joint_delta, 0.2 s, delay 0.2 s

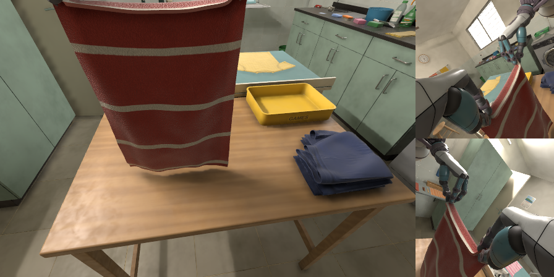R joints 147 63 -70 124 97 -62 27, 605 -118 453, 26 26 -93, 67 64 37, 0, tips 21 47 154, 31 63 155, 4 59 153. L joints 133 60 -54 124 95 -69 25, 604 123 452, 26 -25 -93, -65 67 -37, 0, tips 18 -44 153, 30 -61 155, 7 -63 155. Torso joints 287. Base. Head -10 42. Camera 258 -14 463, 73 -13 -67, -17 -99 0

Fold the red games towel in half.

R507520516539510493526500t505539482i497474487m503490494 L508522510539516501529500t508461483i498525487m500514492 T502 B500500500 E500500
